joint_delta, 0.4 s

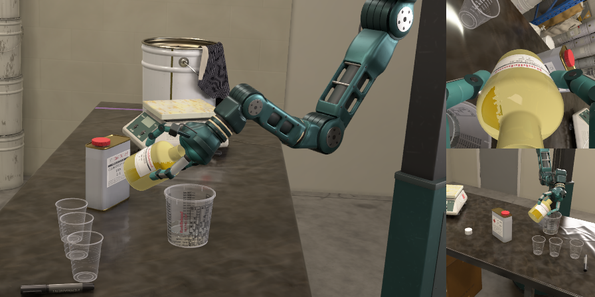R joints -85 31 89 -12 -75 106, 262 566 174, 80 29 -53, 55 -72 43, 76, tips 0 -46 152, 39 23 152, -41 24 152. Torso joints 767. Camera -942 1549 648, 69 -67 -27, -69 -72 5

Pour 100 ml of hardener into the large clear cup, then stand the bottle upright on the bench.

R489490495465532501485t500536488i459476480m543475480
